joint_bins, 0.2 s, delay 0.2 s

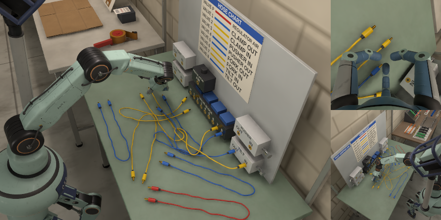R joints -31 41 75 37 55 -41, 444 447 59, -21 54 -81, 68 68 28, 22, tips 0 -19 132, 17 10 132, -17 10 132. Torso joints 220. Base. Camera 485 -798 1105, 1 72 -70, 100 -2 0

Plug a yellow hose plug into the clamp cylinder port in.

126 132 127 129 125 127 40 128 128 128 128 128 128 128 128 128 128 128 128 128
